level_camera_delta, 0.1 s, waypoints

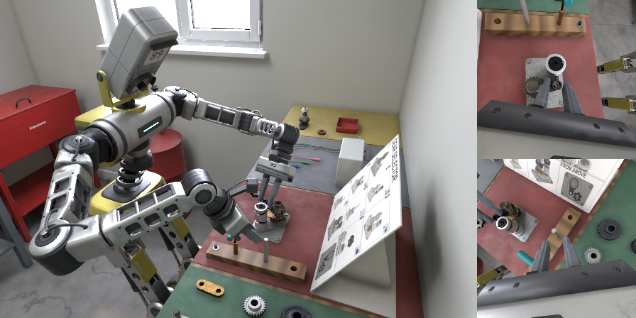R 16 541 583, 52 82 23, 41 0 -91, 26. L 64 597 791, -34 82 -46, -81 0 59, 24. Camera 680, -2 50 87, 100 3 0

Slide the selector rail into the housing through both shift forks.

R505505507500501500500 L502496502500499500500
